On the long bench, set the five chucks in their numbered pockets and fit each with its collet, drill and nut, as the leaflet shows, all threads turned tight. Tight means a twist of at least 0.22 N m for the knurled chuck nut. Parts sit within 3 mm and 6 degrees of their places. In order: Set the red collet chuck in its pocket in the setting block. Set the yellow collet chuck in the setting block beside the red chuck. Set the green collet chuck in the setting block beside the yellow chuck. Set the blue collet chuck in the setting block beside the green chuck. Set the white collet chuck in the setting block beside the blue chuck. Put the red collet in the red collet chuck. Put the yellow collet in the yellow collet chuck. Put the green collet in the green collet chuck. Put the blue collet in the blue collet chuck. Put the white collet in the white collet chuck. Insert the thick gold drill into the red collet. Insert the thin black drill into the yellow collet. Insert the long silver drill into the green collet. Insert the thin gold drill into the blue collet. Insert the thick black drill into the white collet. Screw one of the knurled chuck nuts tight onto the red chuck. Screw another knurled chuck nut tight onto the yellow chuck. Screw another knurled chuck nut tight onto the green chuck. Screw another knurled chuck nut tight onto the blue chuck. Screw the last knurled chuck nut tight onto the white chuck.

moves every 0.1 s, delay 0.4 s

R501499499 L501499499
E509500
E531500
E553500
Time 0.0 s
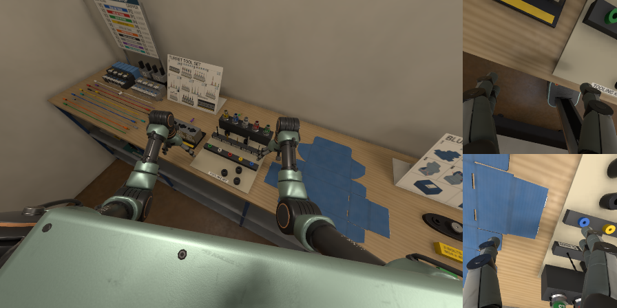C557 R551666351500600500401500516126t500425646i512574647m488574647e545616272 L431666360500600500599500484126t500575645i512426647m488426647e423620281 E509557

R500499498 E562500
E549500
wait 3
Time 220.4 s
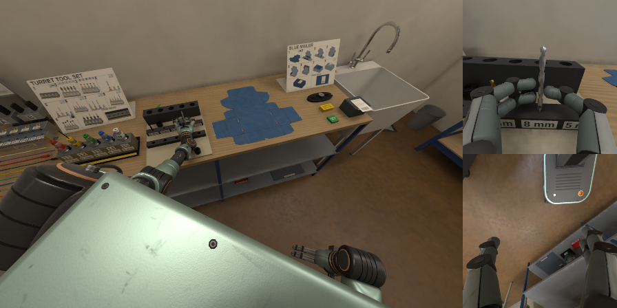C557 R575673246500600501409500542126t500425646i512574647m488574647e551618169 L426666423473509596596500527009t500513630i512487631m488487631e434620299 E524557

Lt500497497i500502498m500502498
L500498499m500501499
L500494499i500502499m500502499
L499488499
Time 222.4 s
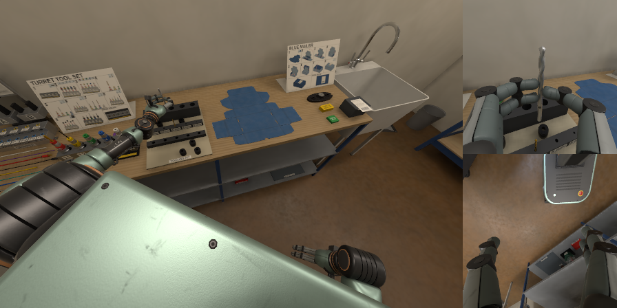C557 R576673246500600501409500542126t500425646i512574647m488574647e551618170 L412624418507509599600500493004t500512629i512490630m488491630e387597286 E524557

B496509516
B492518533
B488527549
B485534562
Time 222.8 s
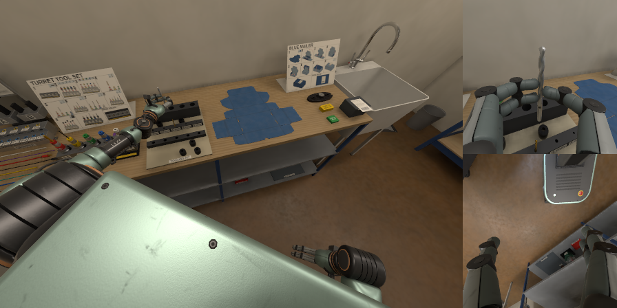C557 R575673246500600501409500542126t500425646i512574647m488574647e551618169 L412624418508509599600500492004t500512629i512490630m488491630e386596287 E524557

B483536567
B482536569
B484533563
B487528553
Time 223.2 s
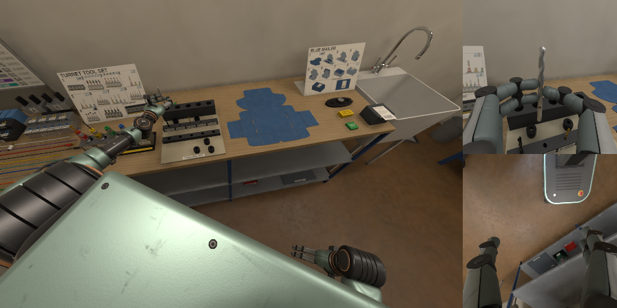C557 R575673245500600501409500542126t500425646i512574647m488574647e550618168 L411623418508509599600500492004t500512629i512490630m488491630e387596289 E524557

B491520538
B495511522
hold
hold
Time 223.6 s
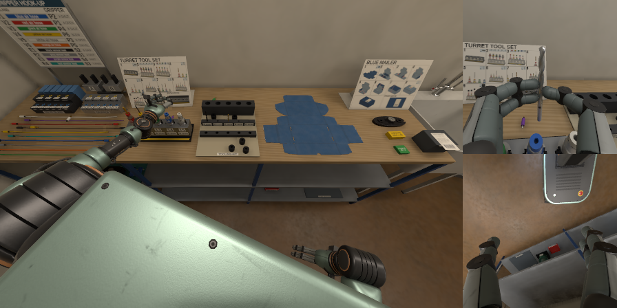C557 R576673245501600501409500542126t500425646i512574647m488574647e553618168 L413624418508509599600500492004t500512629i512490630m488491630e390596288 E524557

hold
hold
hold
hold
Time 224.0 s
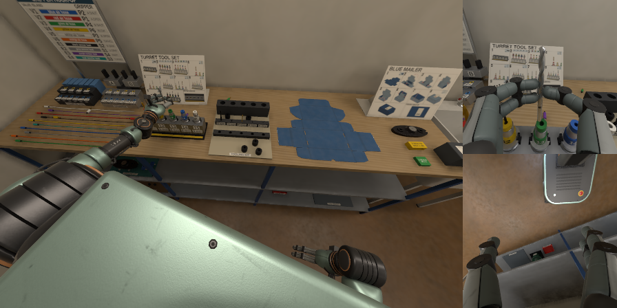C557 R576673245501600501409500542126t500425646i512574647m488574647e553618169 L413624418509509599600500491004t500512629i512490630m488491630e387596287 E524557

hold
hold
hold
hold
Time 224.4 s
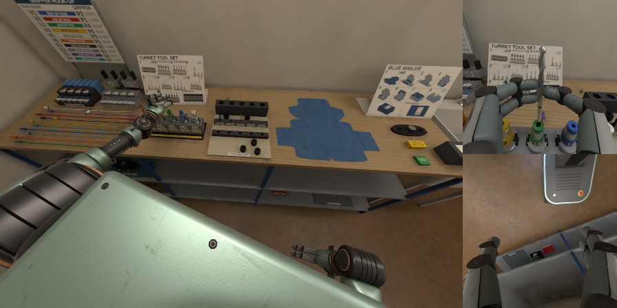C557 R575673246500600501409500542126t500425646i512574647m488574647e551618170 L412624418508509599600500492004t500512629i512490630m488491630e386596287 E524557

L501498499500500501500
L501498500
L502497500500500501500
L503497499500500502500
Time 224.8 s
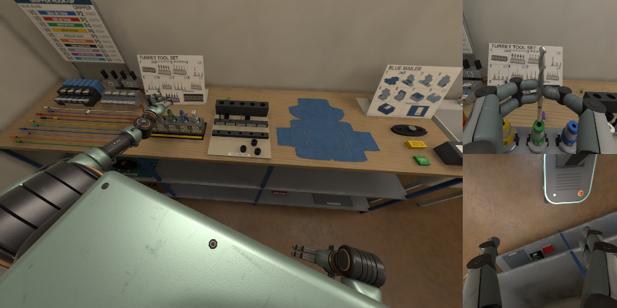C557 R575673246500600501409500542126t500425646i512574647m488574647e551618170 L412624418508509599600500492004t500512629i512490630m488491630e385596287 E524557

hold
hold
hold
L500499499
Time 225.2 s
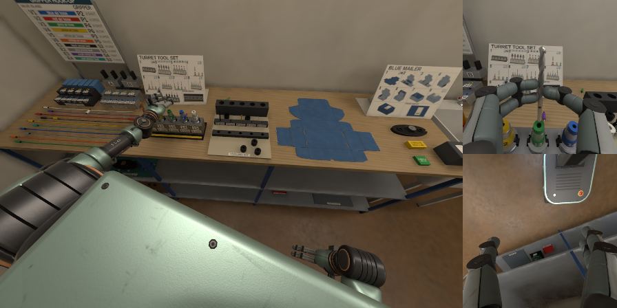C557 R576673246500600501409500542126t500425646i512574647m488574647e551618170 L413624418508509599600501492004t500512629i512490630m488491630e386596287 E524557

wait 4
L501500499
L501502499
L500505499499499499500
L500507498
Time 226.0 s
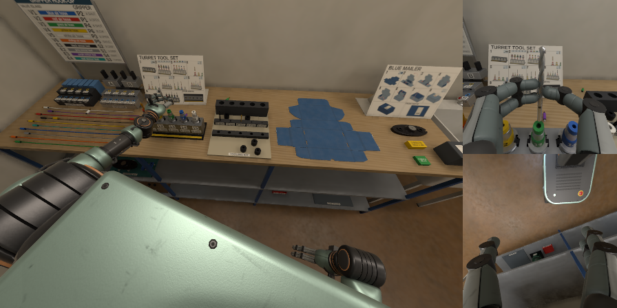C557 R576673246500600501409500542126t500425646i512574647m488574647e551618170 L413624418508509599600502492004t500512629i512490630m488491630e386596287 E524557

L500506498
L500503498
L500500499
hold
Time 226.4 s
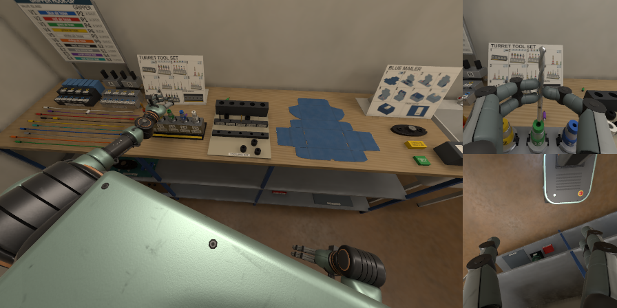C557 R576673246500600501409500542126t500425646i512574647m488574647e551618170 L413625418507510599600502493004t500512629i512490630m488491630e387597287 E524557

hold
hold
hold
hold
hold
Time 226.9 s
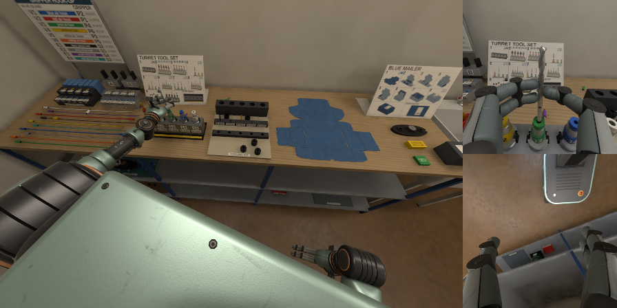C557 R576673246500600501409500542126t500425646i512574647m488574647e551618170 L413627418507510599600501493004t500512629i512490630m488491630e388599286 E524557

L500500498
L500501498501501500500
L500502499
L501502499
L501503499
L501502499
L501500499
hold
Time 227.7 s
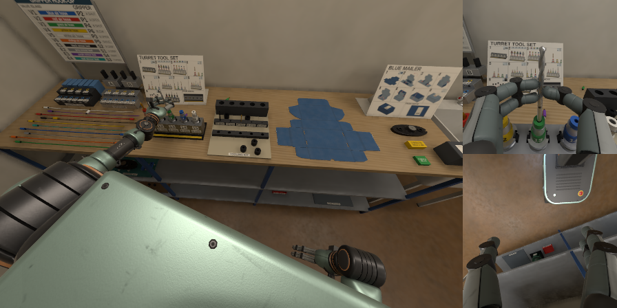C557 R576673246500600501409500542126t500425646i512574647m488574647e551618170 L412628418508509599600501492004t500512629i512490630m488491630e388600286 E524557

L500499498
hold
hold
hold
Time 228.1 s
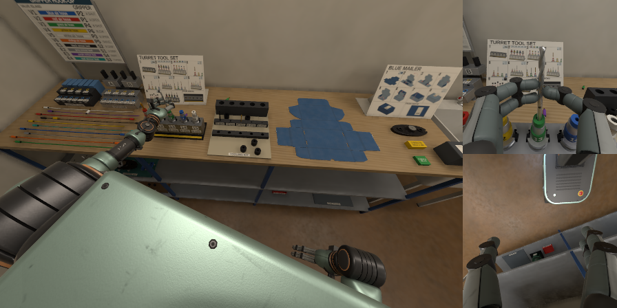C557 R576673246500600501409500542126t500425646i512574647m488574647e551618170 L413629418508509599600501492004t500512629i512490630m488490630e389601286 E524557

hold
L501502499
L501507499
L501511499
L500513498t500498500m500503498
L500511499
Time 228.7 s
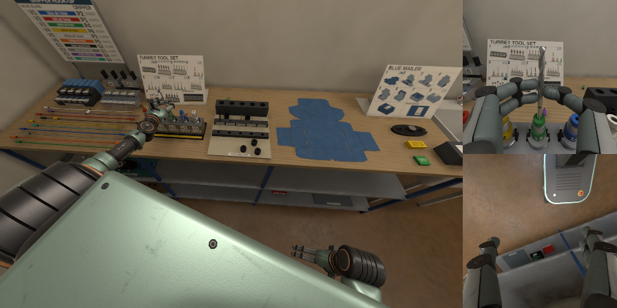C557 R576673246500600501409500542126t500425646i512574647m488574647e551618170 L413630418508509599600501492004t500512629i512490630m488491630e389601286 E524557

L501506499
L501502499
hold
L500499498
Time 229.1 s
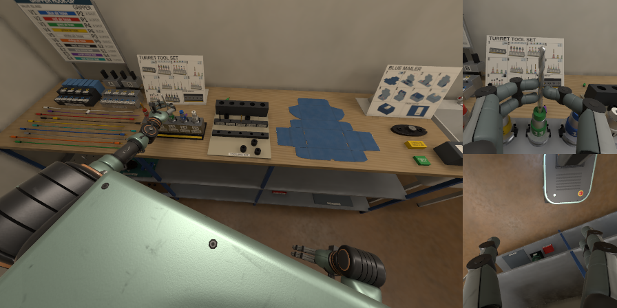C557 R575673246500600501409500542126t500425646i512574647m488574647e551618170 L412635418508509599600501492004t500512629i512490630m488491630e392604286 E524557

hold
hold
hold
Lt500498499i500501500m500501500
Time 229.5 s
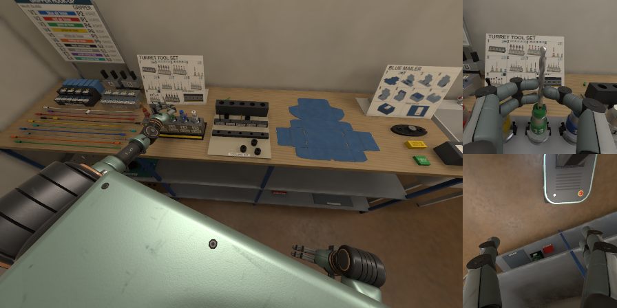C557 R576673246500600501409500542126t500425646i512574647m488574647e551618170 L413636418508509599600501492004t500512630i512491630m488491630e394605286 E524557

Lt500500499i500501500m500501500
Lt500502500i500498500m500498500
Lt500503500i500497500m500497500
Lt500504500i500495500m500496500
Li500495500m500495500
